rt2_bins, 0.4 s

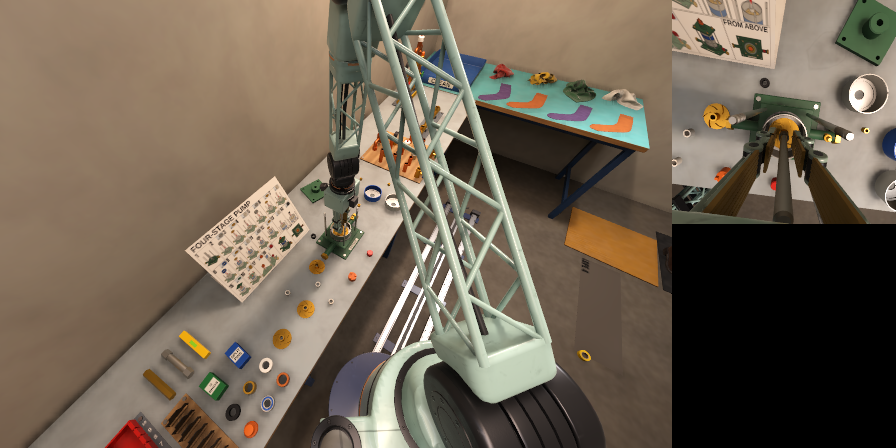R 652 163 905, 0 0 -100, 82 -58 0, 32. Base. Head -2 55. Camera 53 207 1761, 58 -2 -82, -4 -100 0

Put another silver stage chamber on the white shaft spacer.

0 128 128 183 128 128 128 209 128 128 128 128 128
